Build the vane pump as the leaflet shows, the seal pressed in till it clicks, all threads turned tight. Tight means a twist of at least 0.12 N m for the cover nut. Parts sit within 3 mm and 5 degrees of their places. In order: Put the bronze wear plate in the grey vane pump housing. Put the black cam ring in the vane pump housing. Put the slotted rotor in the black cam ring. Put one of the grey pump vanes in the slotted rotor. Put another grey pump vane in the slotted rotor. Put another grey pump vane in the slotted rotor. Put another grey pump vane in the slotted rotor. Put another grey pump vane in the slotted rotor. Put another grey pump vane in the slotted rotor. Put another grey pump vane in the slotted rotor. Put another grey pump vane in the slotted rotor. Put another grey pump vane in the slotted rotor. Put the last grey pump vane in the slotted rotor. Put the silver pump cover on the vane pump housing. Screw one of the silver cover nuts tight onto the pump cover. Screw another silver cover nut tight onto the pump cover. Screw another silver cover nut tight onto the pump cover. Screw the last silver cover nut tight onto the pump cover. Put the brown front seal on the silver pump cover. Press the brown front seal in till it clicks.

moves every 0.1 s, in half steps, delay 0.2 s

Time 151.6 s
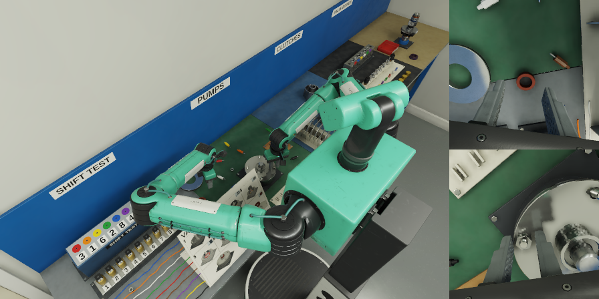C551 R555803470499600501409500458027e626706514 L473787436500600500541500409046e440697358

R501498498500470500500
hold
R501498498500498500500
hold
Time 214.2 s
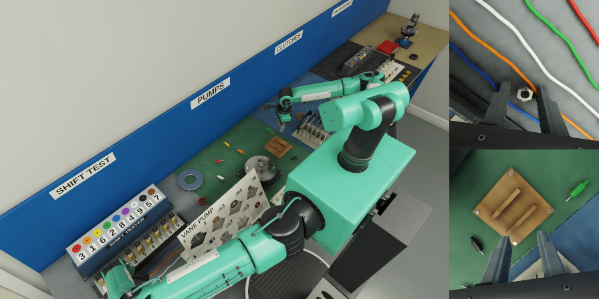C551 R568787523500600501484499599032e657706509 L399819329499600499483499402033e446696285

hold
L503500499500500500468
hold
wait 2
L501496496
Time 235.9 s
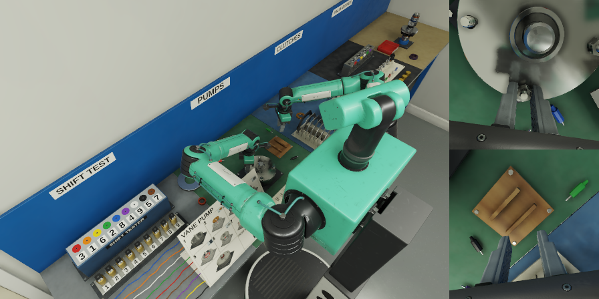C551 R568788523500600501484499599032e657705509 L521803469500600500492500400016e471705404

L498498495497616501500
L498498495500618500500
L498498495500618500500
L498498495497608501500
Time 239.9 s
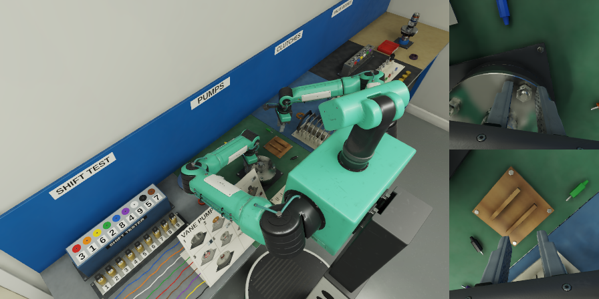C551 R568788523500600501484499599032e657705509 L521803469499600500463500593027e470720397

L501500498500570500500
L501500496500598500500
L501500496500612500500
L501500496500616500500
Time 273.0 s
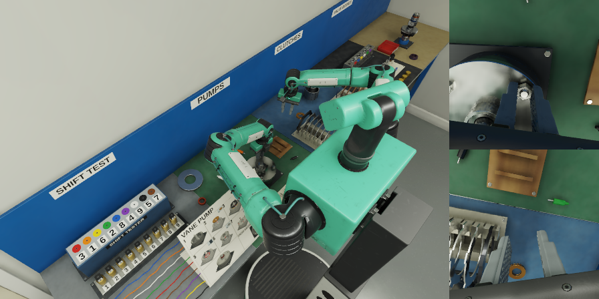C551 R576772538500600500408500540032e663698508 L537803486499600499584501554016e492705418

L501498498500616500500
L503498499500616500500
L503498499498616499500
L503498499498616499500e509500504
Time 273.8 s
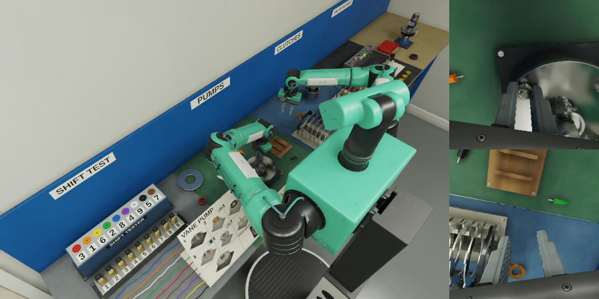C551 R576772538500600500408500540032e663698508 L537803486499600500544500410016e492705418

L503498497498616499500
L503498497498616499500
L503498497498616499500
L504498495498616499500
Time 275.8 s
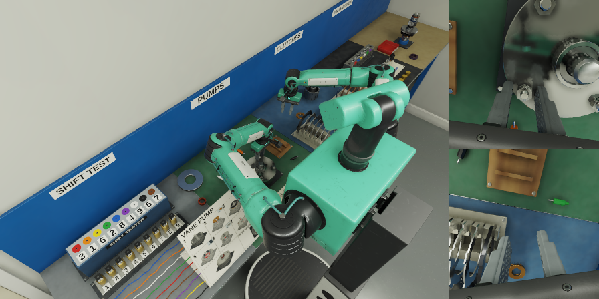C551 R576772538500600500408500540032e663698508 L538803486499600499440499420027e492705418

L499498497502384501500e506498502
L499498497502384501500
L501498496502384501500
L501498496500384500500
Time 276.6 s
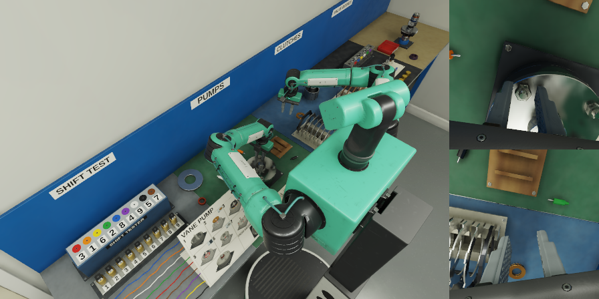C551 R577772538500600500408500540032e663698508 L537803486500600500586500448027e492705418

L501498496500384500500
L501496498500384500500
L499498497502382501500
L500498496502384501500
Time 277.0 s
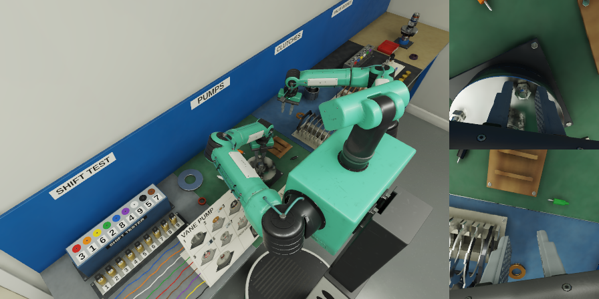C551 R576772538500600500408500540032e663698508 L538803486499600499596501529027e492705418

L500498496500384500500
L499498497500384500500
L499498497500384500500e509498506
L501498498502384501500
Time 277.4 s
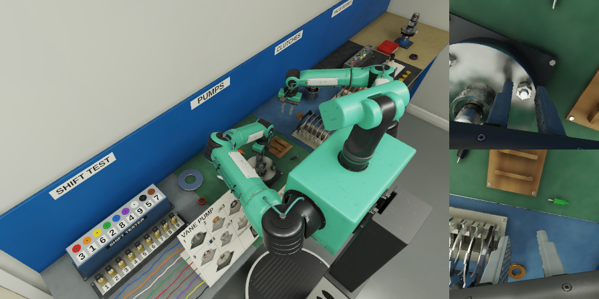C551 R576772538500600500408500540032e663698508 L538803486500600500542501591027e492705418

L501498498502392501500
L500498496500430500500
hold
L499496497500496500500
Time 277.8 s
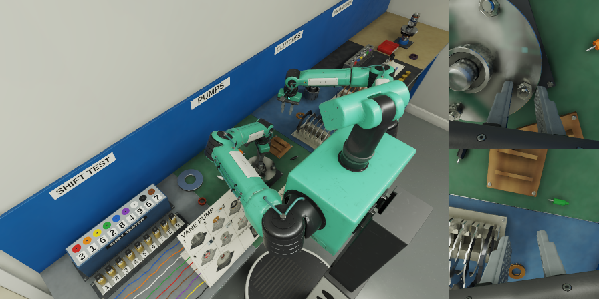C551 R577772538500600500408500540032e663698508 L538803486499600500466500594027e492704419

hold
L501498496500502500473
L501500496500516500500
L500500496500536500500
L500500496500570500500
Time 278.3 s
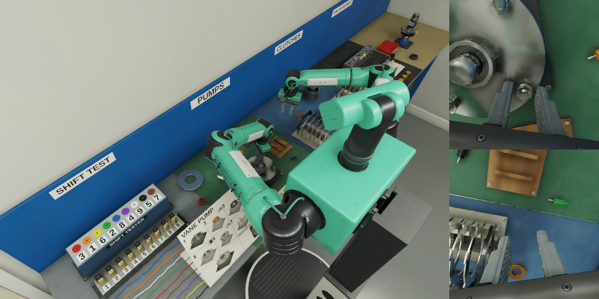C551 R576772538500600500408500540032e663698508 L538803486499600500462500592024e492703419

L500500496500600500500
L500500496500614500500
L499500497500616500500
L501500498498616499500
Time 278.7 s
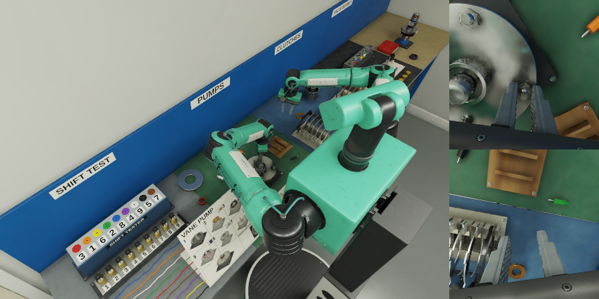C551 R577772538500600500408500540032e663698508 L538803486499600500507500600016e492704419

L501500498498616499500
L501500498500616500500
L501500498500616500500
L501500498500616500500
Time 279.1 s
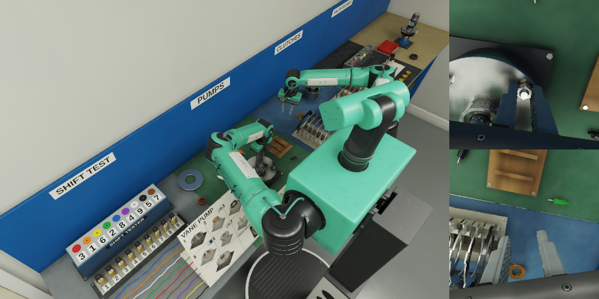C551 R576772538500600500408500540032e663698508 L537803486499600499579501562016e492705418

L501498498500616500500
L503498499500616500500
L503498499498618499500
L503498499498616499500
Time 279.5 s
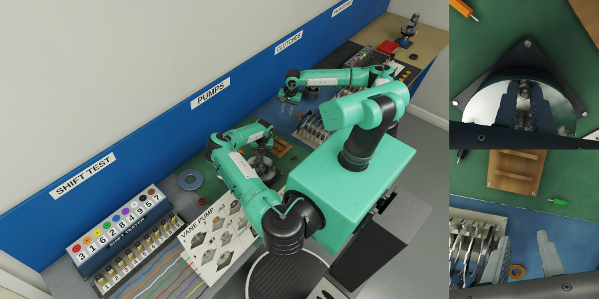C551 R576772538500600500408500540032e663698508 L537803486499600500599501483016e492705418

L503498499499616497500
L503498497499616497500
L503498497501616498500
L503498497501616498500
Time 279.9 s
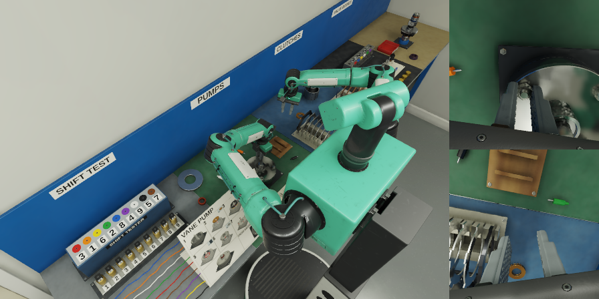C551 R576772538500600500408500540032e663698508 L537803486499600499553500415016e492706418

L503498497498616499500
L503498497498616499500e509500504
L503498497498616499500
L504498495498618499500
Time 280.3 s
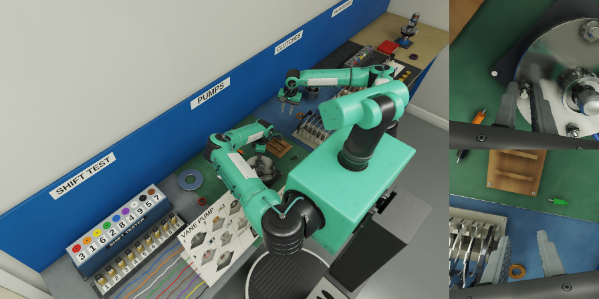C551 R576772538500600500408500540032e663698508 L537803486499600500473500404016e491706418

L504498495498618499500
L504498495498616499500
L502498494498608499500
L502498494498570499500
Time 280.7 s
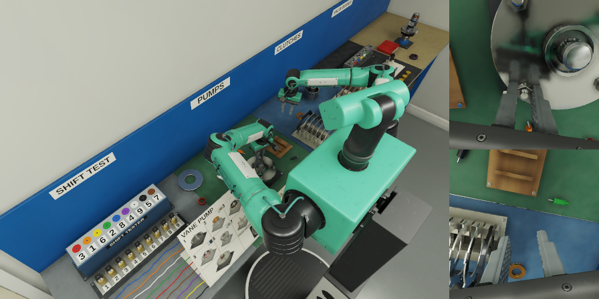C551 R576772538500600500408500540032e663698508 L537803487499600500410499456016e492705418

L502498494498528499500
hold
hold
L502498494500482500511
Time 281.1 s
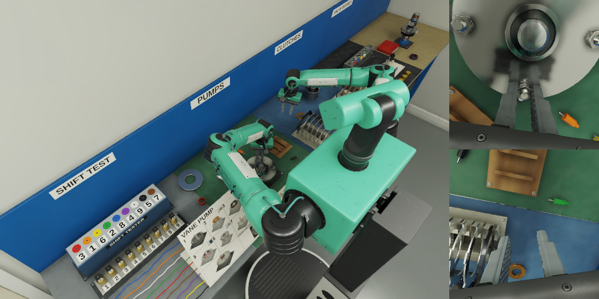C551 R577772538500600500408500540032e663698508 L537803487499600500400499506016e491706418

L502498494500462500500
L501496496500428500500
L499496497500400500500
L499498497500386500500
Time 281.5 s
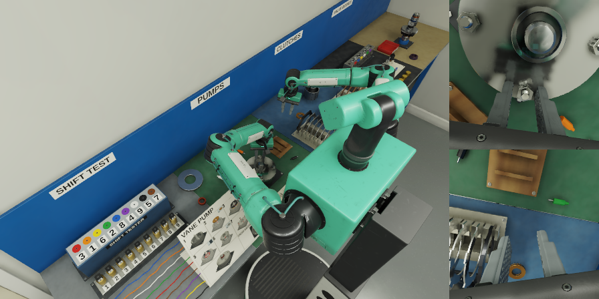C551 R576772538500600500408500540032e663698508 L538803486499600500400499494027e491706418

L499498497500386500500e506500502
L499498497502384501500
L501498496502384501500
L501498496500384500500
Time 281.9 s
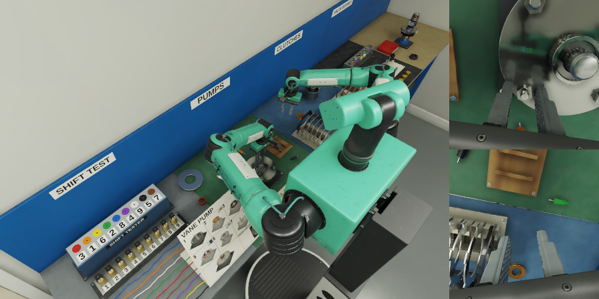C551 R576772538500600500408500540032e663698508 L537803486499600499432499427027e492706418

L500498496500384500500
L499498497502384501500
L501498496502384501500
L501496498502384501500e506498502
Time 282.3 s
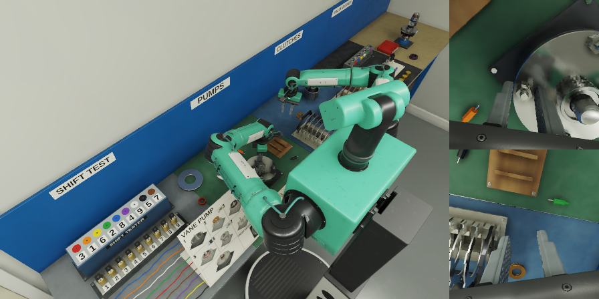C551 R577772538500600500408500540032e663698508 L537803486499600499509499400027e492706418

L499498497502384501500
L499498497502384501500
L500498496500384500500
L501496496500384500500
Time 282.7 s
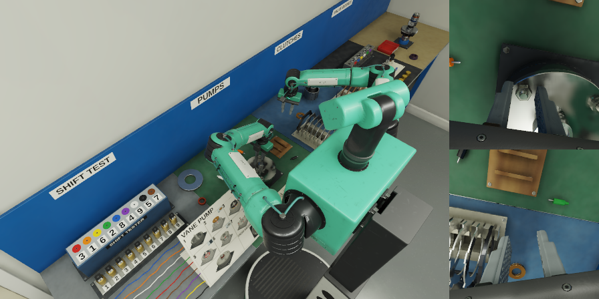C551 R576772538500600500408500540032e663698508 L537803486499600500580501440027e492705418

L501498496502384501500e506498502
L501498496502384501500
L499498497502384501500
L499498497500384500500
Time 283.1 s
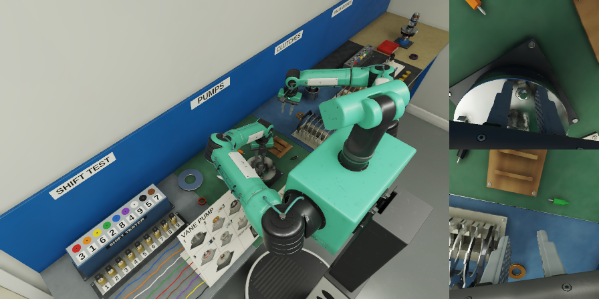C551 R576772538500600500408500540032e663698508 L538803486499600500598501519027e492705418

L499498497500384500500
L500498496500384500500
L500498496502384501500e505496504
L501498496502384501500
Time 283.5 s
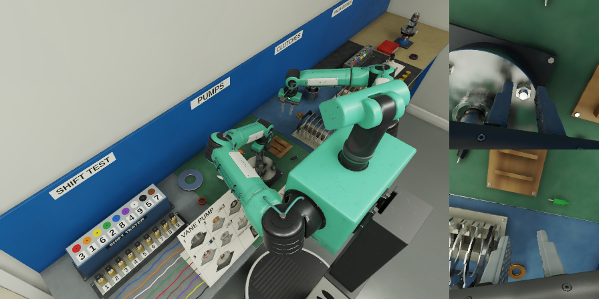C551 R576772538500600500408500540032e663698508 L538803486500600499552501585027e492705418

L501498498500390500500
L499498497500430500500
L499498497500472500500
hold
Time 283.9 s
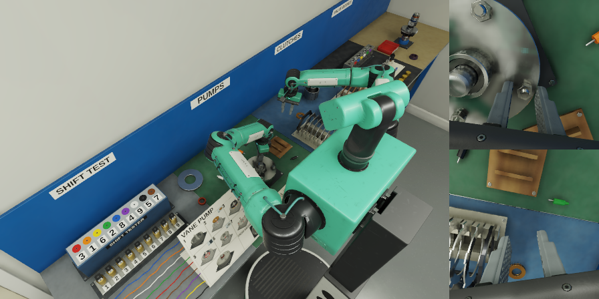C551 R577772538500600500408500540032e663698508 L538803486500600500473500596027e492704419

hold
L501498496500502500473
hold
hold
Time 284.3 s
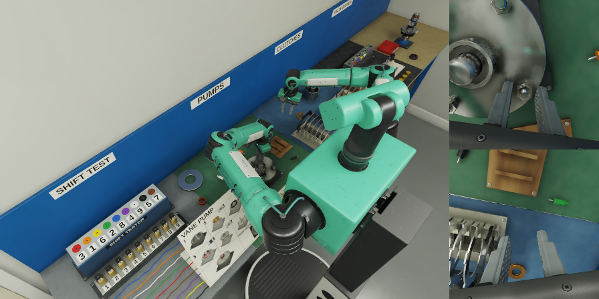C551 R576772538500600500408500540032e663698508 L537803486500600500461500592027e492704419

hold
L500498496500502500500
L500498496500516500500
L500498496500536500500
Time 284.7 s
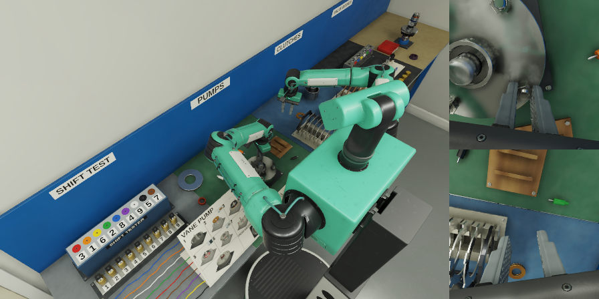C551 R576772538500600500408500540032e663698508 L538803486499600500462500592016e492704419

L500498496500570500500
L500498496500598500500
L500498496500612500500
L499498497500616500500
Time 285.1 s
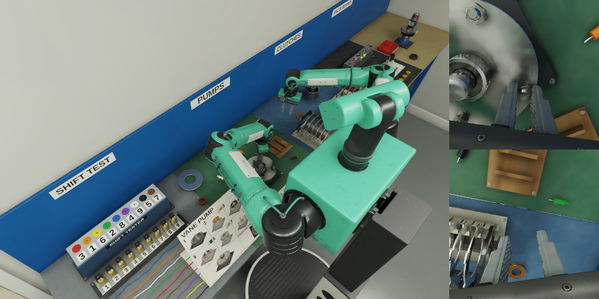C551 R577772538500600500408500540032e663698508 L538803486499600500497500600016e492704419

L501498498498616499500
L501498498498616499500
L501498498500616500500
L501498498500616500500
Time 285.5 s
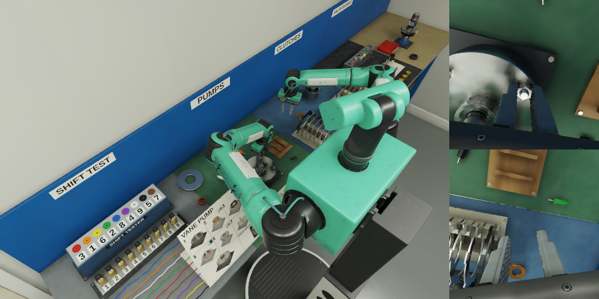C551 R576772538500600500408500540032e663698508 L537803486499600499572501570016e492705418

L501498498500616500500
L501498498500616500500
L503498499498616499500
L503498499498616499500
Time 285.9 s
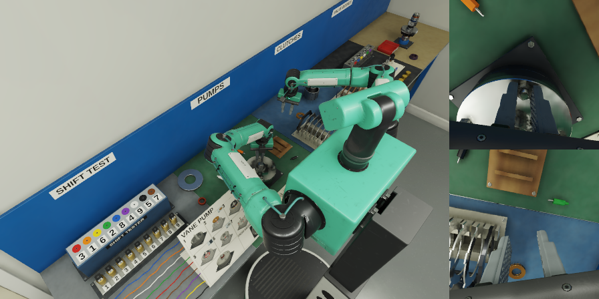C551 R576772538500600500408500540032e663698508 L537803486499600500600501493016e492705418

L503498499501616498500
L503498499501616498500
L503498497499616497500
L503498497499618497500
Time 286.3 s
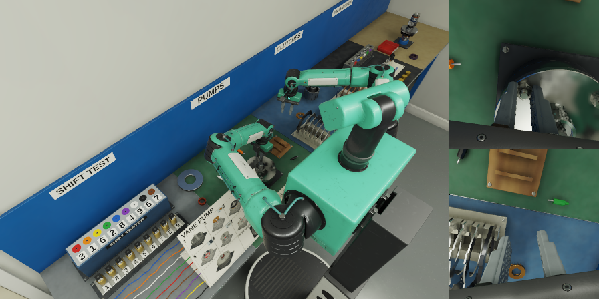C551 R576772538500600500408500540032e663698508 L537803486499600500562501422016e492706418

L503498497498618499500e507500503
L503498497498616499500
L503498497498616499500
L503498497498612499500
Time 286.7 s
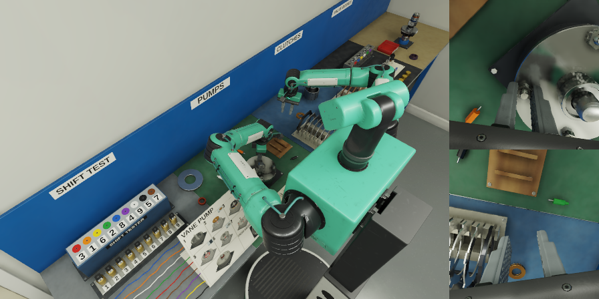C551 R576772538500600500408500540032e663698508 L537804486499600500483500401016e492706418

L504496495498592499500
L504496495498568499500
L504496495500548500500
L501496496501532498500
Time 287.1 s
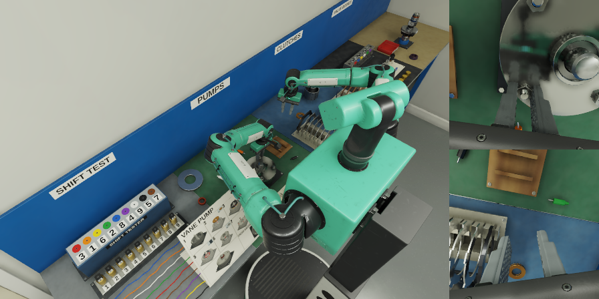C551 R576773538500600500408500540032e663698508 L537804486499600500423499436017e492706418

L501496496501520498500
L501496498500514500500
hold
hold
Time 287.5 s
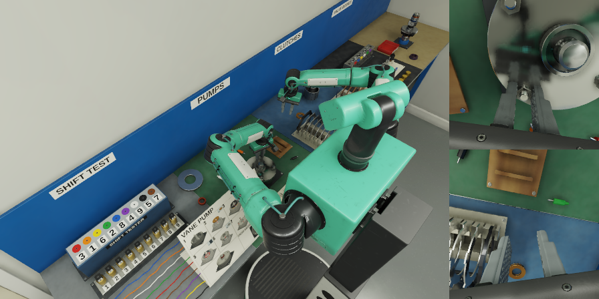C551 R576772538500600500408500540032e663698508 L537804486500600500412499453018e491706418

L501498498500502500514
hold
hold
hold
